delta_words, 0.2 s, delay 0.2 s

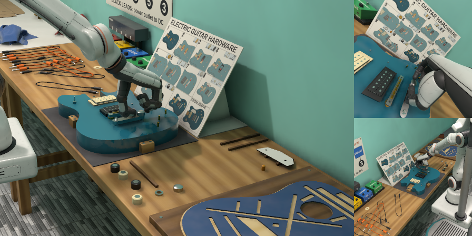R -92 659 1501, 4 100 2, 86 -5 51, 13, tips 24 42 154, 25 91 156, 9 62 105, -14 57 93, -30 55 84. Base. Camera 1520, 1 41 91, 100 -2 0

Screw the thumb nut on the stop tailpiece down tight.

R right 0 tipaway 0 close 6t500503500i500496500m500500499r500500500l500500500 B500500500
